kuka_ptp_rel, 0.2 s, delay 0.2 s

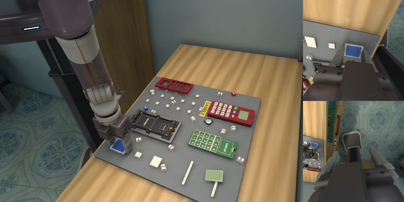R joints -22 17 25 118 0 19 22, 342 -77 287, 0 0 -100, 0 -100 0, 94. L joints 16 60 39 96 1 -16 -44, 306 258 33, 1 1 -100, -46 -89 -1, 54. Torso joints 936. Base. Camera 716 427 572, -74 -9 -67, -1 99 -12

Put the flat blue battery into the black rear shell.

R: PTP_REL {A1 -0.07, A2 0.01, A3 -0.02, A4 -0.02, A5 -0.04, A6 0.04, A7 0.10}
L: PTP_REL {A1 1.76, A2 -2.01, A3 0.43, A4 2.02, A5 -0.69, A6 -0.23, A7 -1.09}
L: GRIP(50.3)
